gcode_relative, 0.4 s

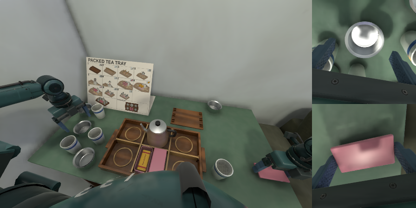R 350 -385 35, 0 0 -100, 8 -100 0, 101. L 352 468 89, 0 0 -100, 95 -31 0, 99. Base. Camera 110 19 528, 71 17 -69, 24 -97 0

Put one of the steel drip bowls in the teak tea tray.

T1 G91 G1 X-11.1 Y78.6 Z59.0 A-0.1 B-0.3 C13.6 S93.0
